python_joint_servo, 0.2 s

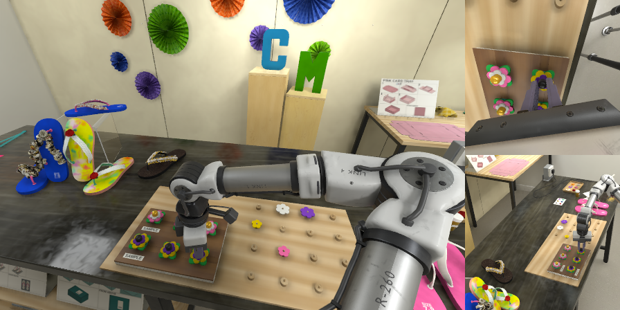R joints 30 112 -89 129 -72 77 159, 533 223 65, 0 0 -100, -88 -47 0, 17. Torso joints 641. Base. Camera 254 30 555, 80 29 -53, 34 -94 0
arm.servo_j([0.515, 1.958, -1.549, 2.251, -1.251, 1.342, 2.780])
arm.gripper.move(0.017)
torso.move(0.641)
base.move(0.000, 0.000, 0.000)

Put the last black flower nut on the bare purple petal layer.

arm.servo_j([0.515, 1.957, -1.552, 2.251, -1.253, 1.344, 2.776])
arm.gripper.move(0.032)
